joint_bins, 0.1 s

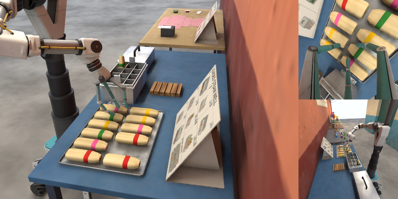R joints 75 55 -96 115 -128 61 55, 508 -158 70, 41 11 -91, -88 -23 -42, 60, tips 0 -36 199, 32 18 200, -32 18 200. Torso joints 429. Base. Camera 1107 -1009 689, -41 77 -49, 89 46 -1

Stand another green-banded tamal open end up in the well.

124 127 127 125 124 126 129 88 128 128 128 128 128 128 128 128 128 128 128 128 128
